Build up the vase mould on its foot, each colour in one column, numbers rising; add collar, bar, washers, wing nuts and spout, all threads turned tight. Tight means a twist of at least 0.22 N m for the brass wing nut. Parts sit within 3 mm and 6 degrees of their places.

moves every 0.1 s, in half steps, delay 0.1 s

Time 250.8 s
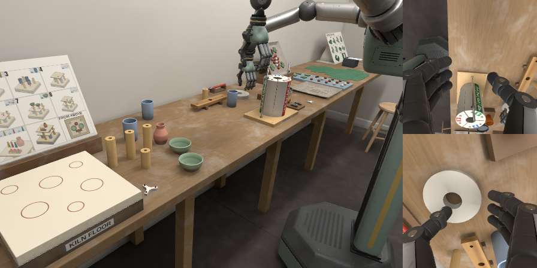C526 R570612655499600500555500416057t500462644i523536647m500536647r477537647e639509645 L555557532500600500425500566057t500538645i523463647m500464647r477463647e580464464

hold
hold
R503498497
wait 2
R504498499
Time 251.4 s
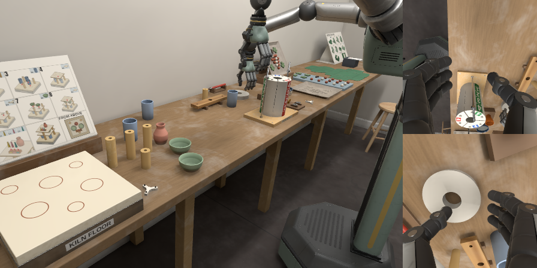C526 R570612654499600500555500417057t500462644i523536647m500536647r477537647e639509645 L555557532500600500425500566057t500538645i523463647m500464647r477463647e580464465

hold
hold
R499512496
R496528492
R496548492
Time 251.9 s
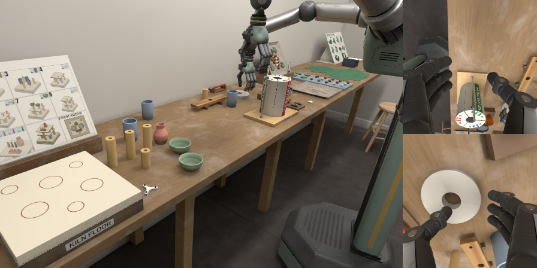C526 R570614654499600500555500416057t500462644i523536647m500536647r477537647e638510644 L556557532500600500425500566057t500538645i523463647m500464647r477463647e580464465

R496560494
R499552497
R503534499
R504516499
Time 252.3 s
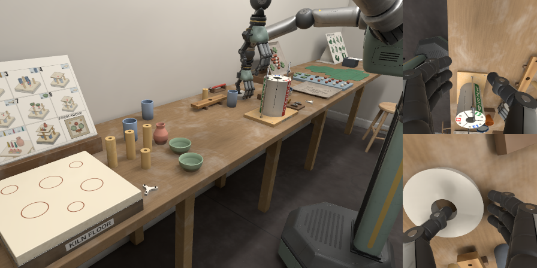C526 R568626653500600500555500416057t500462644i523536647m500536647r477537647e635519640 L555557532500600500425500566057t500538645i523463647m500464647r477463647e580464465

hold
hold
Rt500502501i500498500m500498500r500498500
Rt500505501i500495500m500495500r500495500
Rt500508500i500491500m500491500r500491500
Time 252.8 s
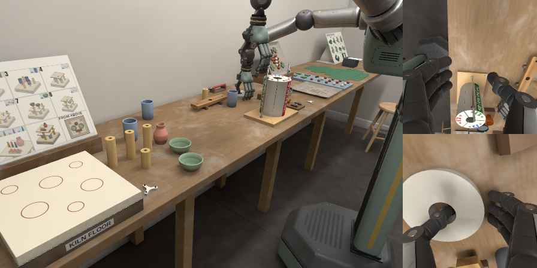C526 R568627653499600500555500417056t500462645i523536647m500536647r477536647e635520639 L555557532500600500425500566057t500538645i523463647m500464647r477463647e580464465

Rt500511500i500489500m500489500r500489500
Rt500503500i500498500m500498500r500499500
Rt500514496i500494498m500493498r500494498
Rt500524491i500489497m500487496r500489497
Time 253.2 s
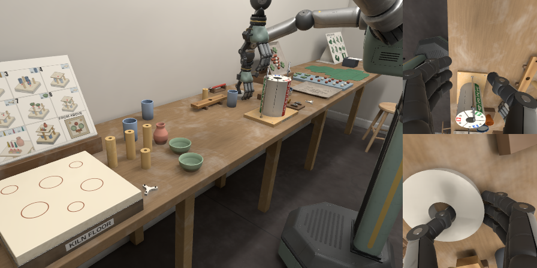C526 R568627653499600500555500417041t500470645i523527647m500529647r477528647e635520639 L555557532500600500425500566057t500538645i523463647m500464647r477463647e580464465

Rt500531486i500484495m500482494r500484495
Rt500528488m500481494r500487497
Rt500529488i500484496m500479494r500487497
Rt500528489i500485496
Rt500527489m500480494
Rm500480495r500488497
Rt500526490i500487496m500481495r500489497
hold
Rt500525491i500487497
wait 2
R506480494t500524491m500482495r500490497 L502494501503498497500
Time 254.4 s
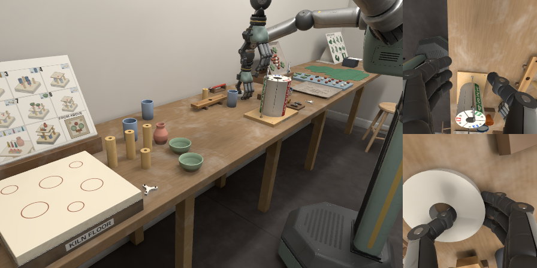C526 R568627653500600500555500417037t500474644i523524646m500528647r477524645e635520639 L555557532500600500425500566057t500538645i523463647m500464647r477463647e580464465

R509460486499498502500i500488496m500483495 L499492504506498494500
R514434471499496504500i500488497e525456536 L492506510512498489500
R520416454498494506500t500523492i500489497e535448546 L488526515519498483500
R524406445495492507500 L483542517524496481500
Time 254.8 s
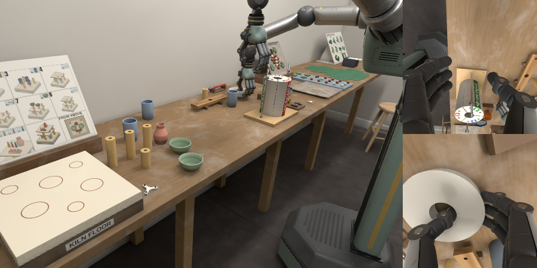C526 R570620650498600499556500417037t500473644i523524646m500528647r477524645e639514645 L554557534505600505424500565057t500538645i523463647m500464647r477463647e579466463

R526408439494490506500 L483552517526496480500e472572477
R527408435494490506500 L483558519529496478500e471582479
R525412435494492504500 L483560519529494478500
R527412435494492506500 L483562519528494480500
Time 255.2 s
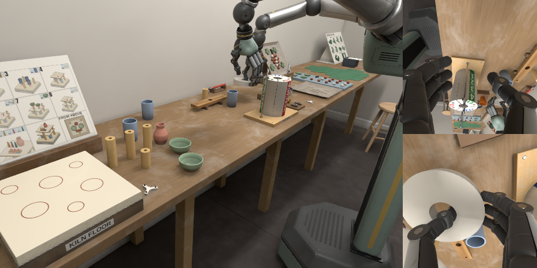C526 R575600637493600495562500422037t500473644i523524646m500527647r477523645e648502654 L550567538520595524423500563057t500538645i523463647m500464647r477463647e574480458

R528412433494490506500 L482562521528496480500
R529412436494490506500m500484496r500491498 L484562522528496480500
R527412435494490506500e518458502 L484564522528496480500
R528412433494490506500e517458500 L485564520528494480500
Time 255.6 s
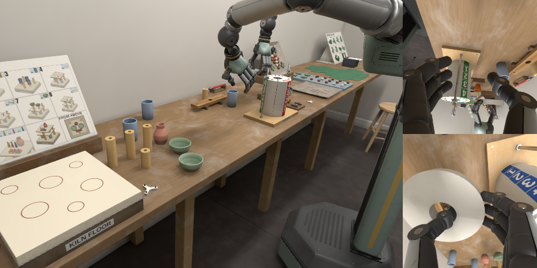C526 R580582623489599491567500426037t500473644i523524646m500527647r477523645e655493658 L546581544534583544421500561057t500538645i523463647m500464647r477463647e571495456

R528414433494490506500e512462496 L487556519525496483500
R528414433494490506500t500522492e511460493 L490542516519496488500
R526420439494492506500e513448488 L496526511513498492500
R522438455494494504500e511454487 L501510504
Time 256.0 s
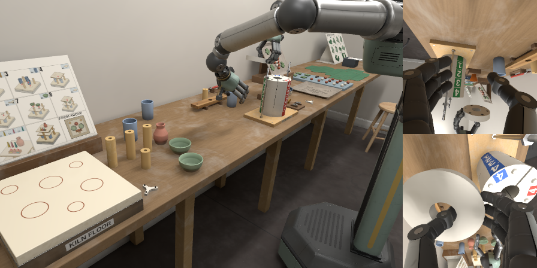C526 R586563608485598485573501431037t500473644i523524646m500528647r477524646e659484658 L543593548543569558419500559057t500538645i523463647m500464647r477463647e568508459

R516458472496494501500
R508480488 L504498501500498500500
hold
R500498500499500502500
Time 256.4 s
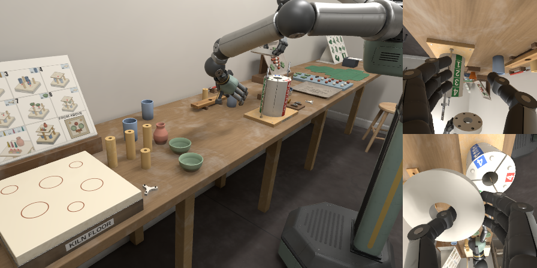C526 R589554601485597482575500434037t500473644i523524646m500527647r477523646e661477656 L542595549543567561419500558057t500538645i523463647m500464647r477463647e568510459

hold
R504496499
hold
hold
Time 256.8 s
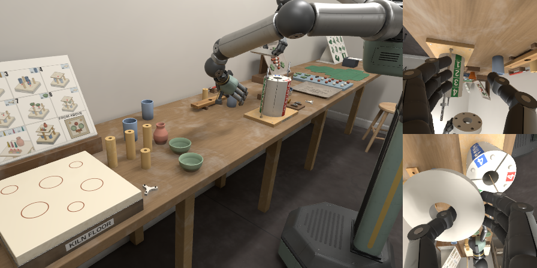C526 R589554601484597481575500434037t500473644i523524646m500527647r477523646e661477656 L542595549543567561419500558057t500538645i523463647m500464647r477463647e568510459

hold
R501498503
hold
R504498499
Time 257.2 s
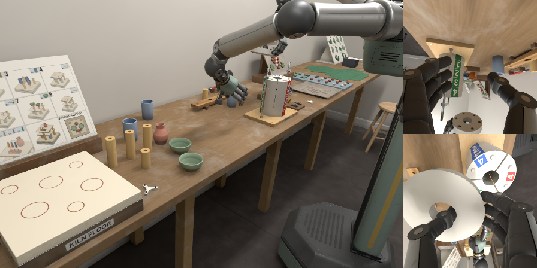C526 R588554601484597481575500434037t500473644i523524646m500527647r477523646e661477656 L542595549543567561418500558057t500538645i523463647m500464647r477463647e568510459

L504496501
hold
R507500498502498501500 L503490499499500502500
R513506492504496499500 L503478497497500503500
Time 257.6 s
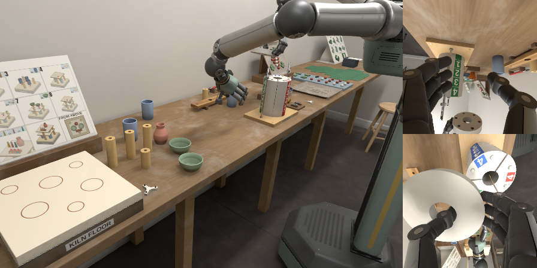C526 R589554601484597481575500434037t500473644i523524646m500527647r477523646e661477656 L542594549543567561419500558057t500538645i523463647m500464647r477463647e568510459

R526518480510490495500 L505460493489500507500
R542530466513484492500 L508444490481500512500
R554538455516480491500e464492468 L508436488475500517500
R560542451519480490500e460474452 L509438486474502520500
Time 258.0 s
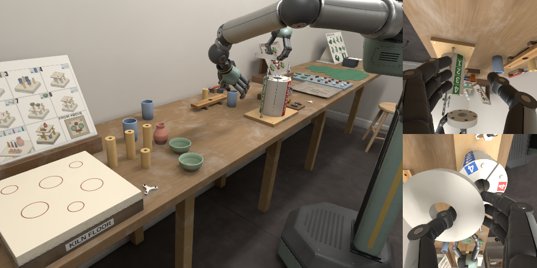C526 R595560595490599488581501441037t500473644i523524646m500527647r477523646e658477654 L543585547538575554418500558057t500538645i523463647m500464647r477463647e569503457

R556546454519480490500e457476449 L510442484471502522500
R547550462515482493500e456496455 L510446484470500519500
R535548472512486496500e463510468 L509448486470500519500
R519536488e476516483 L510452489472502520500
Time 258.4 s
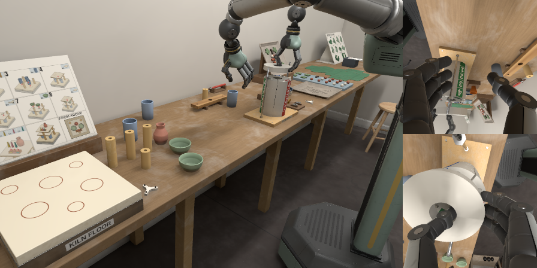C526 R605569587498600499588502452037t500473644i523524646m500527647r477523646e649473644 L544575543527588539418500558057t500538645i523463647m500464647r477463647e571490458

R509520499e487512495 L510452489471502522500e511440536
R506506502500500500500 L511452487472500520500e511440540
L511452487472500520500
L512456485473500518500
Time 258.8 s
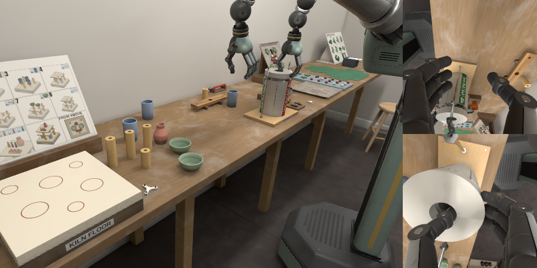C526 R607575586499600501589501455037t500473644i523524646m500527647r477523646e646476642 L546564540511598516419500558057t500538645i523463647m500464647r477463647e574477464

R501496498 L508462488478500515500
L506474494483500511500
L503486497492500506500
L503494497495500502500
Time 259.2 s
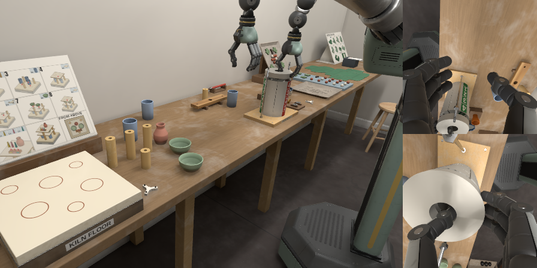C526 R607575585499600501589501455037t500473644i523524646m500527647r477523646e646476642 L547557537501600501418500558057t500538645i523463647m500464647r477463647e577468470

Rt500521493m500485496r500491497
hold
hold
R502504501499500502500
